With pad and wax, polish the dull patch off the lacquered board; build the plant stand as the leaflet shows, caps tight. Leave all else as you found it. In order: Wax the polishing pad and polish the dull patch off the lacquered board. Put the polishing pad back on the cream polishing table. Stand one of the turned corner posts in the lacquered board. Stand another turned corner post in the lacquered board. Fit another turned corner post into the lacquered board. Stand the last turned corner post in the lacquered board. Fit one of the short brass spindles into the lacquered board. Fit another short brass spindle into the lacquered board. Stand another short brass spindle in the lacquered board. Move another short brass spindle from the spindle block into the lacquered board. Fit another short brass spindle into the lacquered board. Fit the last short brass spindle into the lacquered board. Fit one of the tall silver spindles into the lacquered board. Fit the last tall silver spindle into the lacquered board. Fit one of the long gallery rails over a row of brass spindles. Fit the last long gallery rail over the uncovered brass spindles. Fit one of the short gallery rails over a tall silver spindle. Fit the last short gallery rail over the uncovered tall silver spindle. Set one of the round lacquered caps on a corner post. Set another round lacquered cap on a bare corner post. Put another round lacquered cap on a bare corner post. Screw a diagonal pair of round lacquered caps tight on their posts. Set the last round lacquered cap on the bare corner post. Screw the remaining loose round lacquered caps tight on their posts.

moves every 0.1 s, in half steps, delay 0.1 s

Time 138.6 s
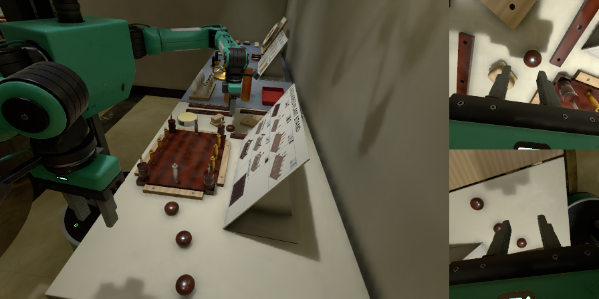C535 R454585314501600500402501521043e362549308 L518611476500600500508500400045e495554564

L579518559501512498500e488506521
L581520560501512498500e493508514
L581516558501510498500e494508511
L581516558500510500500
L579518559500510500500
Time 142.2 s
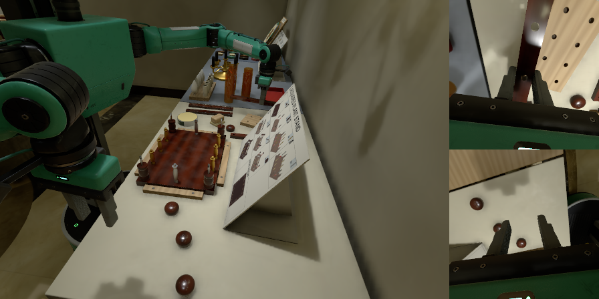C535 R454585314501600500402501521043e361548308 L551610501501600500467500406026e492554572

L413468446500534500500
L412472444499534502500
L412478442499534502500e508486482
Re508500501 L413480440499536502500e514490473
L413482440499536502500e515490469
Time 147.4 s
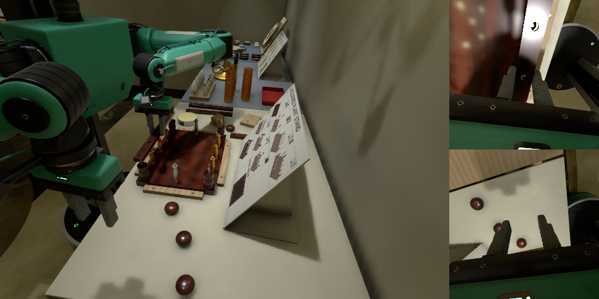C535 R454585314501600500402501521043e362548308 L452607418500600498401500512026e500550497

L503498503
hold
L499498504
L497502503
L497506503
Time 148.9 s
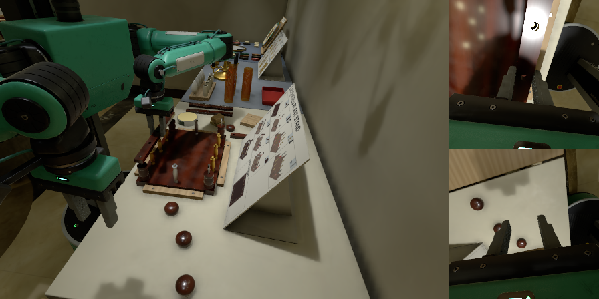C535 R454585314501600500402501521043e362548308 L452608418500600497401500512026e500551498

L499520502498500499500
L499520502
L499514504
L499508504
L499506502500500500514
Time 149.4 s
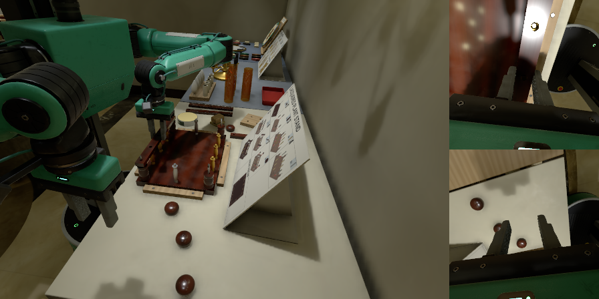C535 R454585314501600500402501521043e362548308 L453612418500600497401500512026e500553498

hold
hold
hold
L499494504
L501470503500498500500
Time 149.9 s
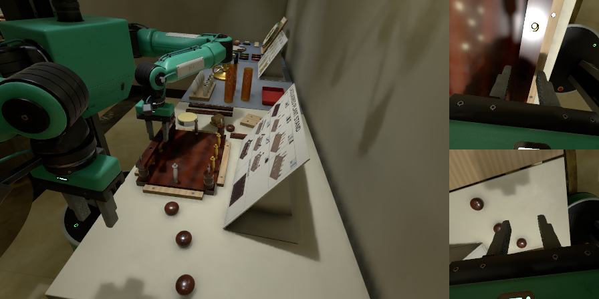C535 R454585314501600500402501521043e362548308 L453613418500600497401500512040e500554498

L509446503500496500500
L540448506500484500500e504466525
L574460511500472500500
L594476516499462502500
L600488518499458502500
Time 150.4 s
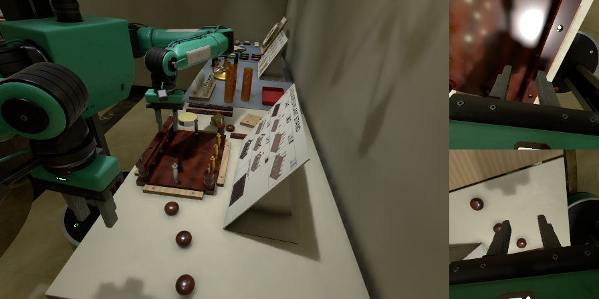C535 R454585314501600500402501521043e362548308 L464602419500600497400500497040e501547503

L601498520500456500500
L600502522501452498500
L598506528500450500500
L597510532500448500503e503504539
L597514538502444501500e502502537
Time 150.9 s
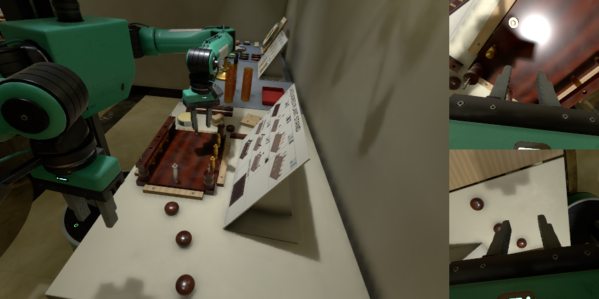C535 R454585314501600500402501521043e362548308 L491603425500600497412499453042e503549517

L592518540502442501500
L587522547500440500500
L583528554501438498500
L571534563503436499500
L560540570502438501500e497516546
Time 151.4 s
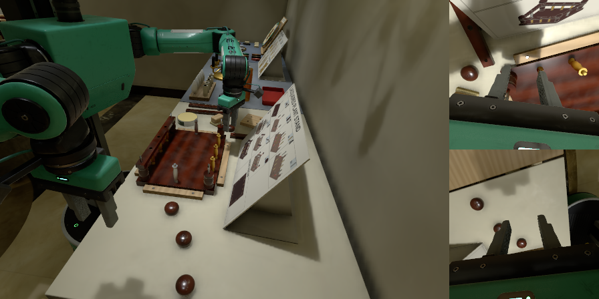C535 R454585314501600500402501521043e361548308 L516609437501600499451499413043e504551528

Re508496501 L543546572500446500500
L524548570500458500500
L507546558500478500500
L498548542502492501500
L497526520
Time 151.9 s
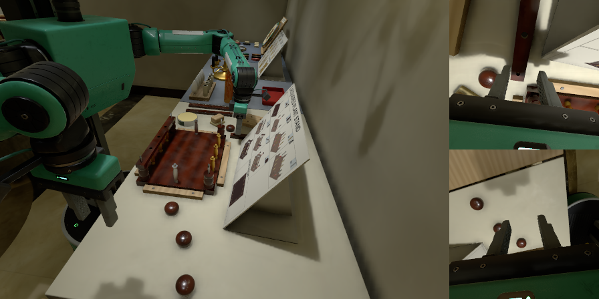C535 R453585314501600500402501521043e361548308 L524622455500600499487499401043e502556543

hold
L497498501
hold
L499500502
L499512502
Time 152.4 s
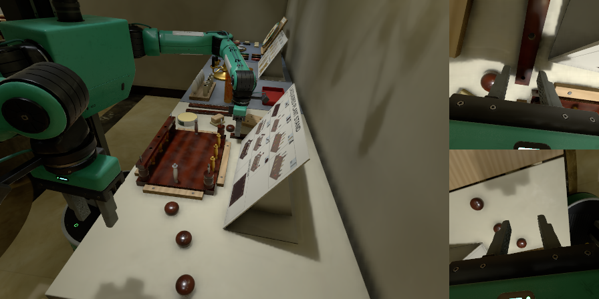C535 R454585314501600500402501521043e361548308 L523625456500600500487500401043e502558545

L497522501
L497524501
L497518501
L497510503
L499502502
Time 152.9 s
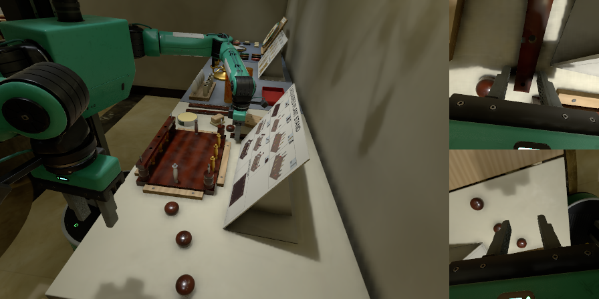C535 R454585314501600500402501521043e361548308 L523630456500600500487500401043e502560544

hold
L499498502498500499460
L499498502498500499460
L499498502501500498472
hold
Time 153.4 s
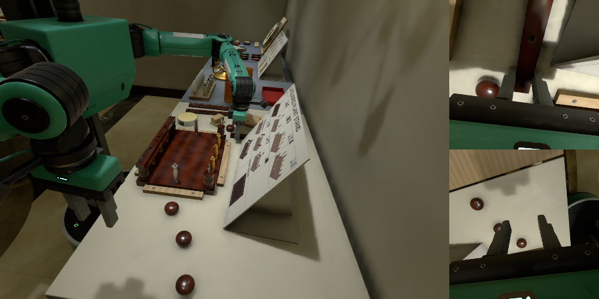C535 R454585314501600500402501521043e361548308 L523630456500600500487500401025e502560545

L497494501500500500500
L499474502
L500452506
L503446528
L509452554
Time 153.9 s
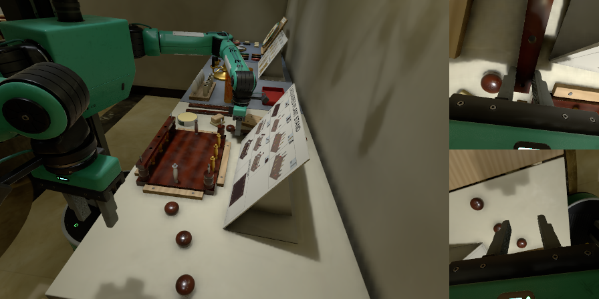C535 R454585314501600500402501521043e361548308 L523624457500600500487500401025e502558545

L517468574
L518488582
L515502579e479500560
L513508572e480502552
L511516561e483506543
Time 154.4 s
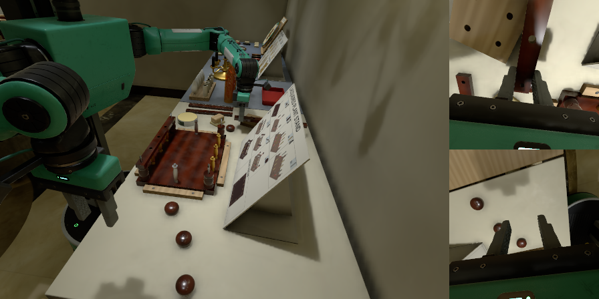C535 R454585314501600500402501521043e361547308 L527619476500600500487500401025e497556561

L509520548e487506531
L506512525
hold
hold
hold
